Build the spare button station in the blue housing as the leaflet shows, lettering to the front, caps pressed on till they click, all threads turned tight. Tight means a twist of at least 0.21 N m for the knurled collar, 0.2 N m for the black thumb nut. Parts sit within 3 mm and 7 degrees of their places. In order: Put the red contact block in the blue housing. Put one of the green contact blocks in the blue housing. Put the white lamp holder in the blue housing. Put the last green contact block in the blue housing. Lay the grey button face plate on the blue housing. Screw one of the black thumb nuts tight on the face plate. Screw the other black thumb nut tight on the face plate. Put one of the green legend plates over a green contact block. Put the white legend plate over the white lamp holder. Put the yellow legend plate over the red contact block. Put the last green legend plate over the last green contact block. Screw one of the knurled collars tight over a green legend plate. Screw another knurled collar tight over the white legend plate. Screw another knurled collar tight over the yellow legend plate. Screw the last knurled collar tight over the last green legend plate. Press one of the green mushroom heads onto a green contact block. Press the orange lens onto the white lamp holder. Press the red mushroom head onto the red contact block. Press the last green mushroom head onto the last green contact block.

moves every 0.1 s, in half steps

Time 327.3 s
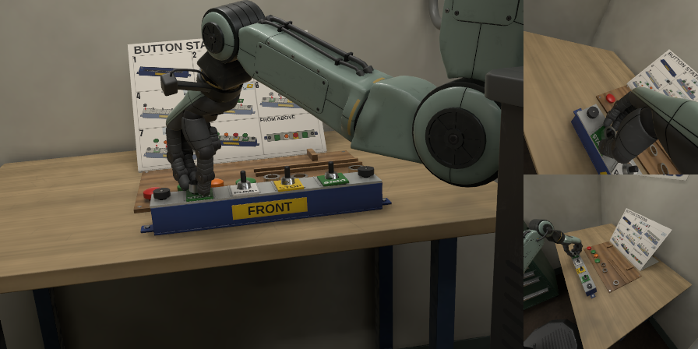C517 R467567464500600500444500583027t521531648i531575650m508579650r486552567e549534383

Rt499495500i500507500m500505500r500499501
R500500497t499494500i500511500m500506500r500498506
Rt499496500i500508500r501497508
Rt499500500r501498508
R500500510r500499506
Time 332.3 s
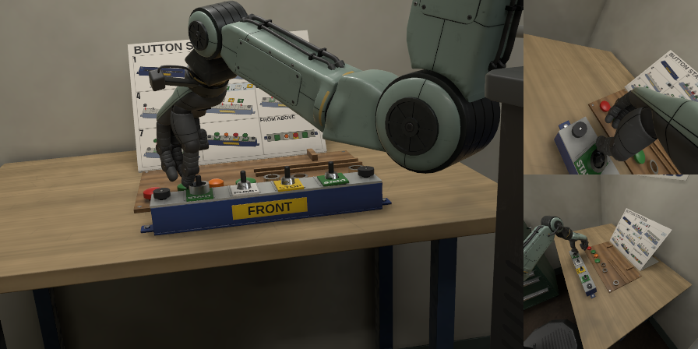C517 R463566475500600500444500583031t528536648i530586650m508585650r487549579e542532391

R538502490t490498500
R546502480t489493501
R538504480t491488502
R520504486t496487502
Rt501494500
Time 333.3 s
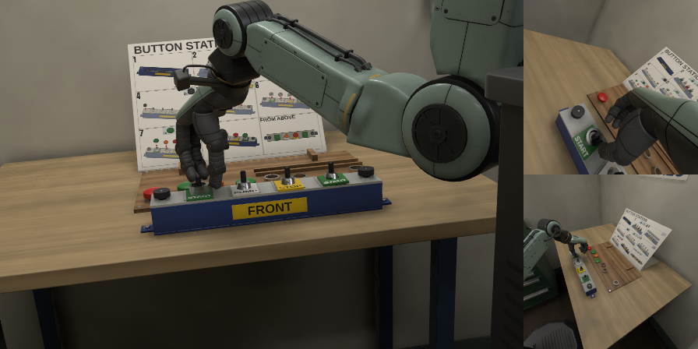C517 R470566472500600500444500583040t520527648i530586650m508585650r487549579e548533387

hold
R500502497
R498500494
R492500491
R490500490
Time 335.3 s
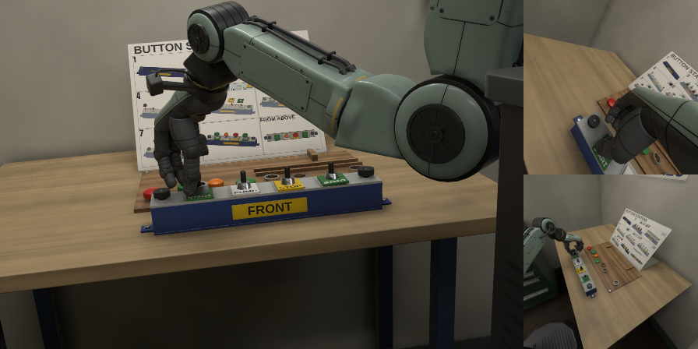C517 R462567466500600500444500583037t526530649i530586650m508585650r487549579e546533387

R489498506t495507499
R492500509t494505499
R494500508t493503499
R495500509t492502499
R495500509t493501499
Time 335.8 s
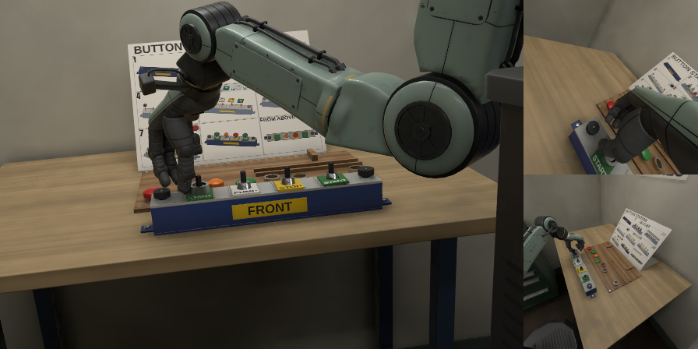C517 R459566468500600500444500583035t522532648i530586650m508585650r487549579e543532389

R498500510t493499499
R499500511
R500500513t493500500
R504500515t492500500
R506500513t492500500
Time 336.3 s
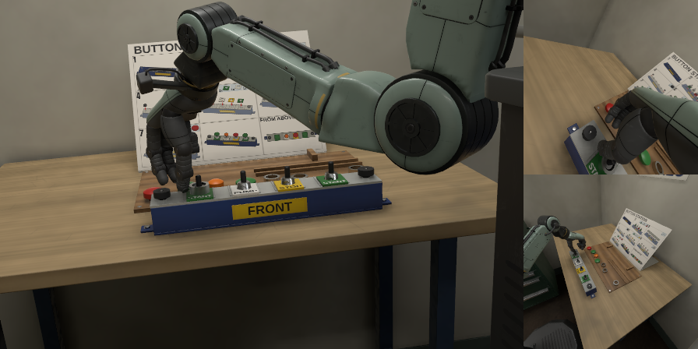C517 R458566471500600500444500583037t522530649i530586650m508585650r487549579e541532390

R509500514
R510500512t491499499
R512500511t490498499
R512502508t494495500
R512502505
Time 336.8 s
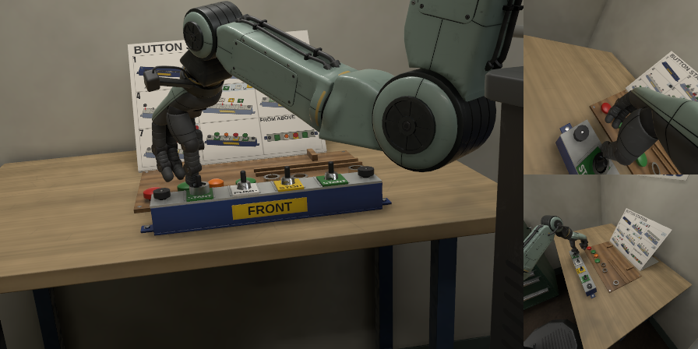C517 R460566475500600500444500583036t514531648i530586650m508585650r487549579e541532392

R511502504t499494501
R511502501t501493501
R513502500t502493501
R513502497t502493501
R515502496t501492501
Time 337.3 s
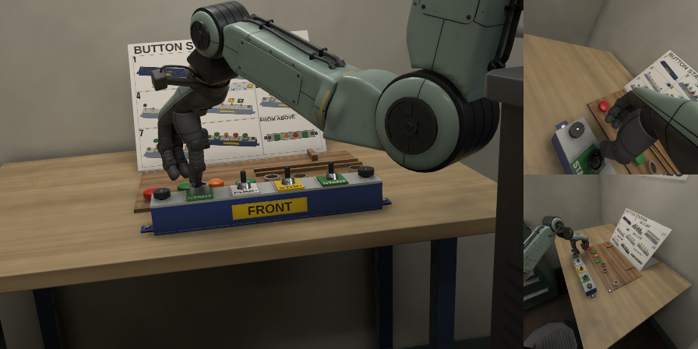C517 R462566476500600500444500583035t519531648i530586650m508585650r487549579e542532392

R518502493t500491501
R518502490t498489501
R517502489t497487502
R515502487t496484502
R516502485t495482502
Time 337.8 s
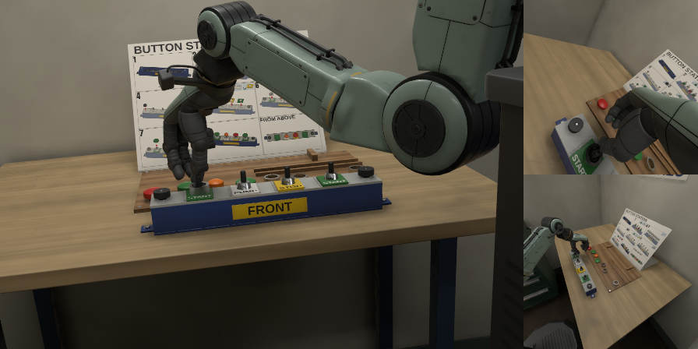C517 R465566475499600501444499583030t523537647i530586650m508585650r487549579e544532390

R502498496500500500500t494478502
Rt493475502
Rt493476502
Rt494477501
Rt494477501
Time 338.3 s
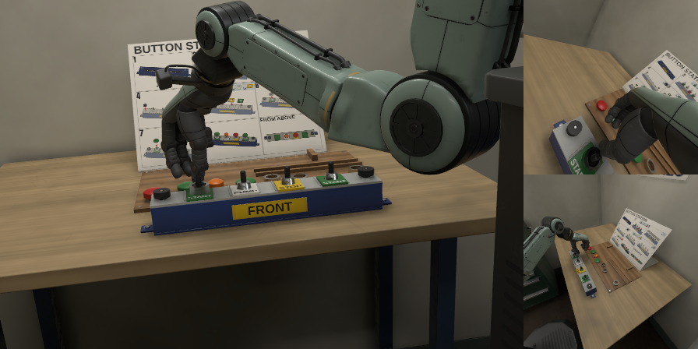C517 R463566476499600501445498583036t520531648i530586650m508585650r487549579e543532390

Rt494477501
Rt495476501
R506502495t495475501
R501502502t495475501
R513502500t495476500
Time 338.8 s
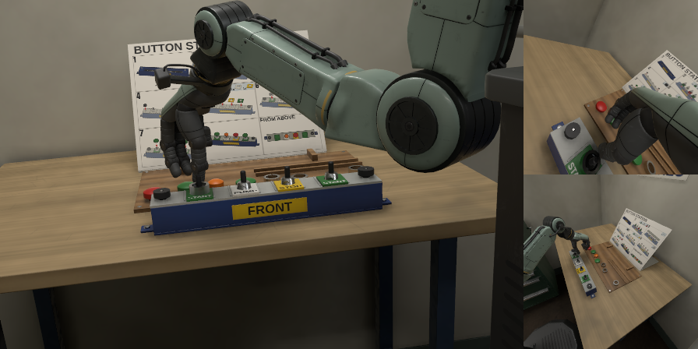C517 R463566478499600501445498583042t519525649i530586650m508585650r487549579e542532391

R532502492
R542502481
R541502471t496484499
R527498467t502509500
R516502463t504518500
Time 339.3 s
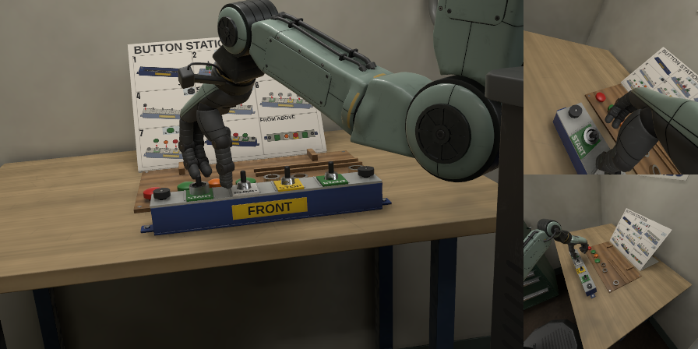C517 R472565472499600501445499583054t516513649i530586650m508585650r487549579e548533386

R505504462t504518500
R497502461t503502499i500502500m500503500
R488500463500488500500t501502500
R477500469500474500500
R480502482500460500500t500503500
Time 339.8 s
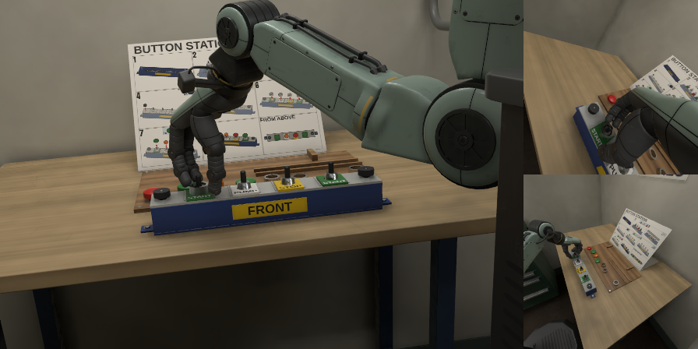C517 R469566463499600501434499575045t519524649i531587650m508588650r487549579e551534382

R491502492500448500500
R499502498498444501500
R503500500498444501500
R502500499500460500500
R500500497500484500500
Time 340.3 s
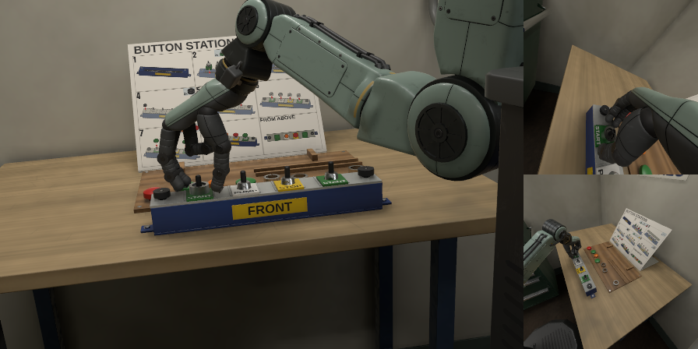C517 R468566463499600500408499539045t519525649i531588650m508588650r487549579e549533387

hold
hold
hold
R502502499
hold
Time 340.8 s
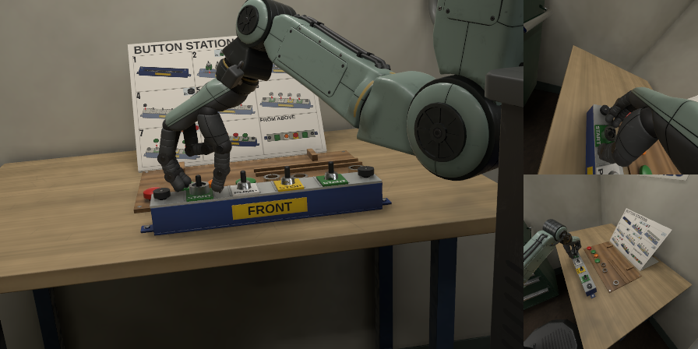C517 R469566463499600500408499539045t519525649i531588650m508588650r487549579e549533387

hold
hold
hold
R497502503500498500500t500501500m500499500
R494504508500498497500t500504500i500496500m500496500
R495504507m500495500
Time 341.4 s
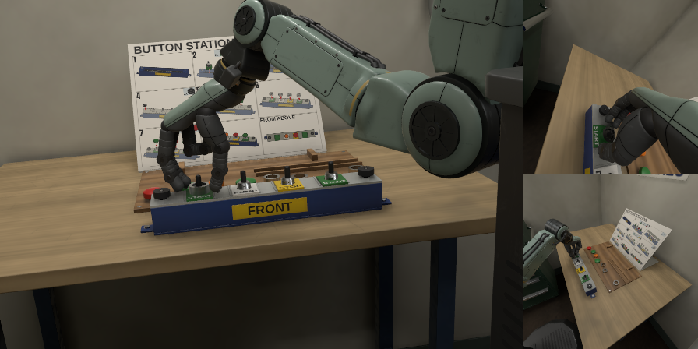C517 R468566464500600500408500538040t519527649i531585650m508585650r487549579e548533388

R498502501500500500500t500504500i500496500m500495500
Rt500504500i500496500m500495500
Rt500504500m500495500
Rt500504500i500496500m500495500
Rt500504500i500496500m500495500
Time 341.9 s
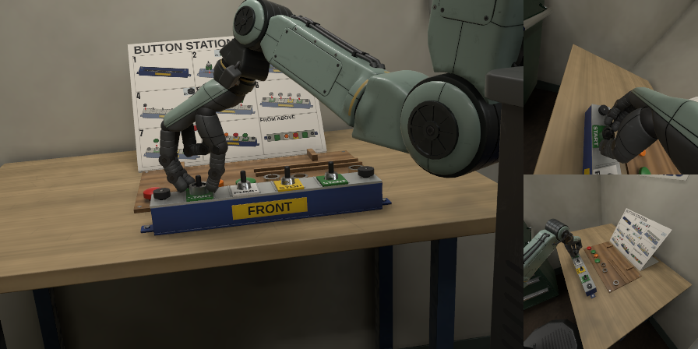C517 R468566464500600500408500538029t520531649i531579650m508578650r487549579e548533389

Rt500499500m500495500
Ri500496501m500501500
R500502497m500501500
Ri500495500
Ri500493500
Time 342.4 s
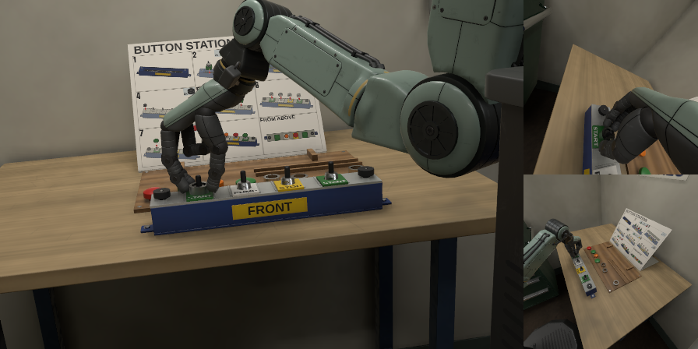C517 R468566464500600500408500538028t520530649i531575651m509578650r487549579e548533389

Rt500507499i500495499m500496499
Rt501517496i499492497m499492497r500500497
Rt502526492i498488494m499488495
Ri498487495r500500496
R500500497500504500500t502519495i498489497m500492497r500500497
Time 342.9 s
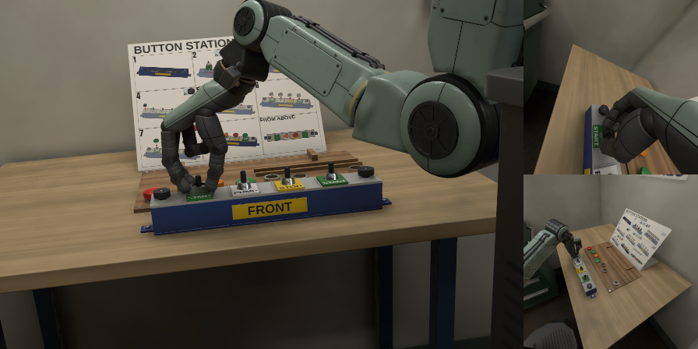C517 R468567464500600500408500539023t520533648i532573650m508575649r487549575e548533389

R500500497500522500500i498489497r500500497
R500500497500542500500r500500497
R500500497500550500500t503519495r500501497
R502500499503552500500t505521494m499490496r500501497
R500500500502554499500t508523494i497489496m499488495r500501497
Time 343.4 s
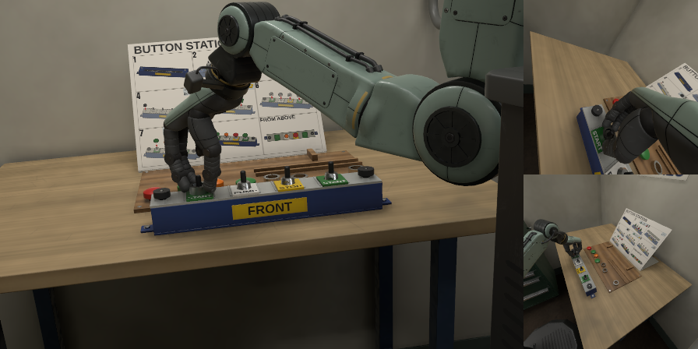C517 R468566464500600500431500572022t514534648i532572650m508577650r487550571e550534384

R502500499500554500500t510526492i497487495m499486494r500501497
R502500499500554500500t511527492m499485494
R502500499502550499500t513527491r500501498
R502500499502532499500i496488495r500501499
Rt515527491m499484493
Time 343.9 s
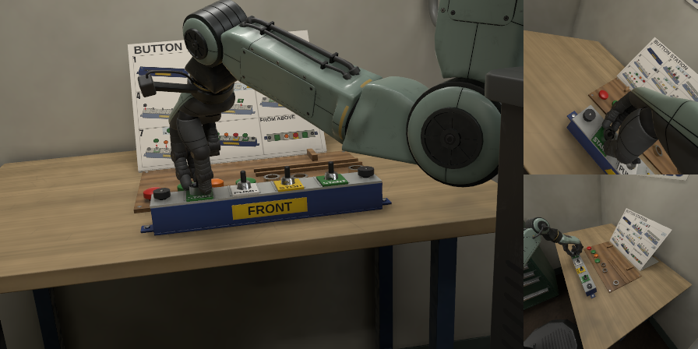C517 R467566464500600500463500593021t512534647i531571649m509577650r487551567e548533384

hold
R504500499t517528492
R504500499500506500500
R504502499500522500500t518528491m498484493
R504502499500538500500
R504502499500544500500
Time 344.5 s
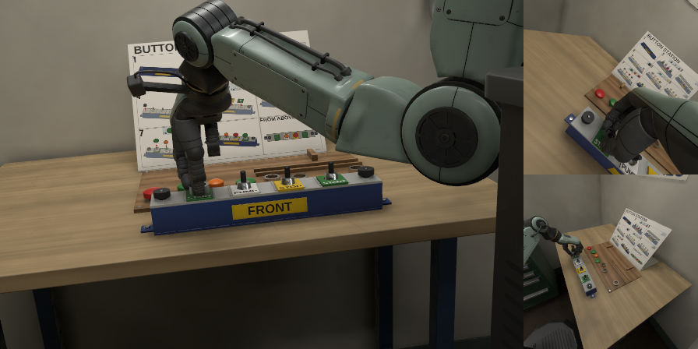C517 R467566464500600500476500597020t522536648i531570649m509578650r487551567e546533384

R507502499500546500500t507525492m498482492
R512502495499546498500t493518494i499490497m499483494
R514504491499542498500i499491498m499484494
R512506490497526497500i499490497
R512506490497510497500t495512496m499484494
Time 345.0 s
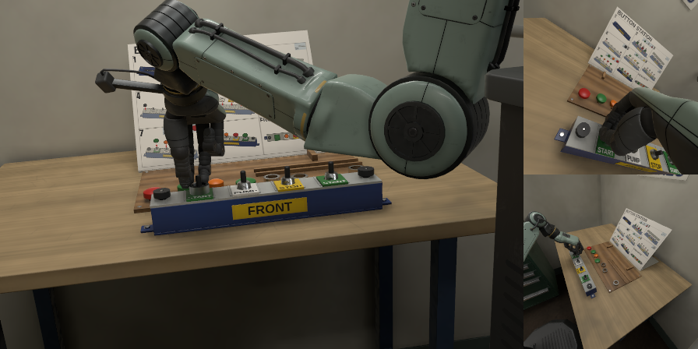C517 R466566465499600501512499599000t531551644i530564648m508575650r487551567e539532388

Rt493504499i499498499m500490496r500499503
Rt491489502i501511501m500501498r500499506
Rt489478504i501516502m500509500r500496509
Rt488475504i501513501m500510500r500497508
Rt486476504i500511501m500509501r500499506
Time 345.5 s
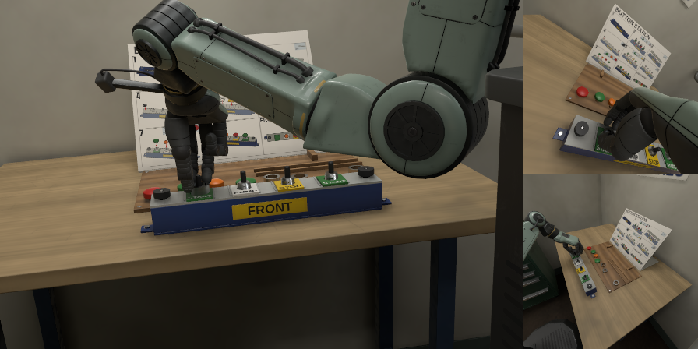C517 R467566464499600501514500599029t524533648i531579650m508583650r487548577e539532387

Rt491488501m500503500
Rt498499500
Rt502504500
hold
hold
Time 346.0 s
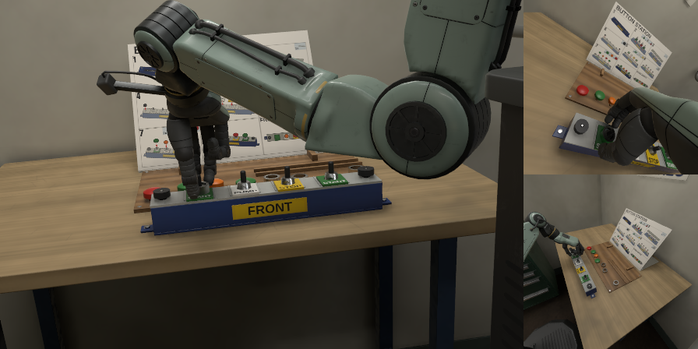C517 R468566464500600500514500599041t519526649i531585650m508586650r487548579e539532387

hold
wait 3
R499502498
hold
hold
hold
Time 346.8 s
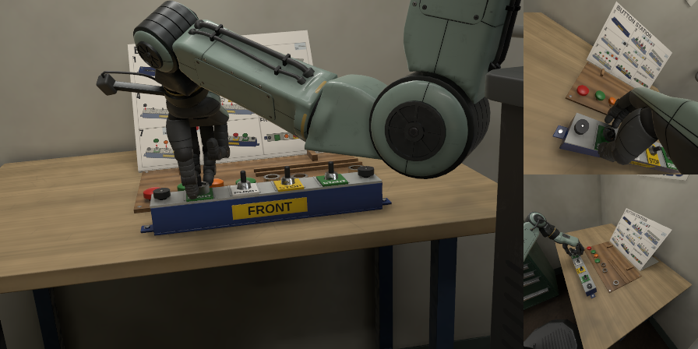C517 R467566464500600500514500599040t519526649i531585650m508586650r487548579e539532387

R500482497500498500500
R505464503500494500500
R523468525500484500500
R543482550500474500500
R559498566500468500500
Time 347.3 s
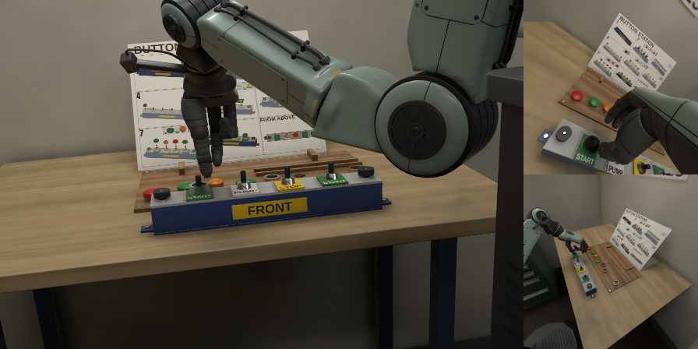C517 R474560472500600499498501600040t519526649i531585650m508586650r487548580e541532389

R565512573502466499500
R565520573503468500500
R564522575501468502500
R564524575501468502500
R564526575503470500500
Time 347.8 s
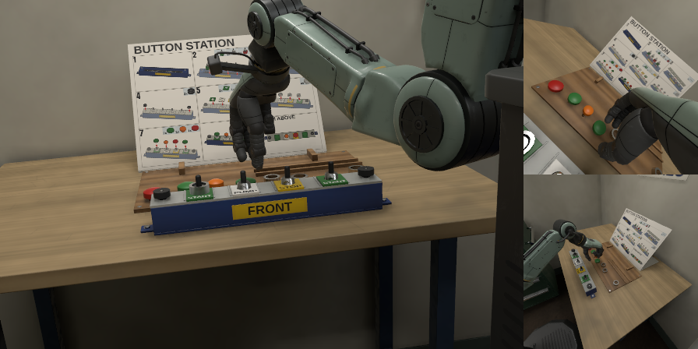C517 R491565494500600499467501594040t519526649i531585650m508586650r487548580e547532392

R558524564502474499500
R546520550502478499500
R528514531503486500500
R514510514501492502500
hold
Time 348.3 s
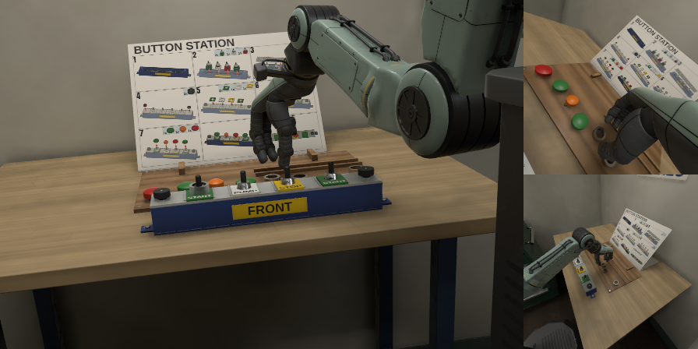C517 R499570505500600500453500588040t519526649i531585650m508586650r487548580e548531399

R502502499
hold
hold
R490516500
R481532505t500503500i500497500m500498500
R485538504t500506500i500494500m500495500
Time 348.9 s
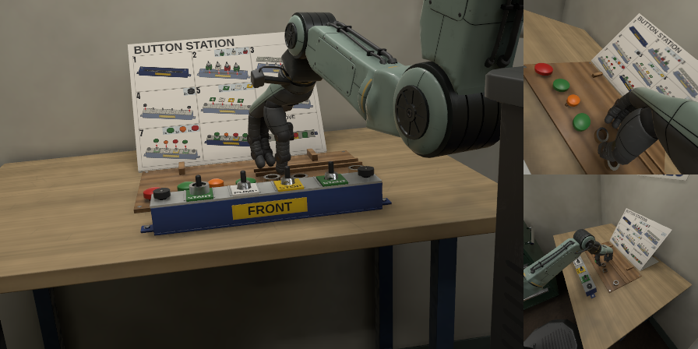C517 R497573505500600500453500588039t519527649i531584650m508585650r487548580e548531400

R493536501t500506500i500494500m500495500
R497524497t500506500i500494500m500495500
Rt500501500i500494500m500495500
Ri500494500m500495500
Rt500504499i500498499m500499499
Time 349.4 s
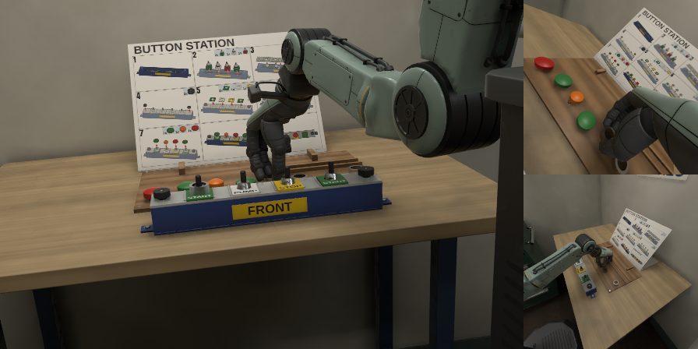C517 R496578506500600500453500588027t519531649i531575651m508578650r487548580e547531400

R502502499t501512497i499497498m500498498r500500498
Rt502518495i499495498m500496498r500500496
Rt502518495i499493498m499494498
R500500497t501516496m499493498r500500496
R498492494502498499500t501515496r500500497
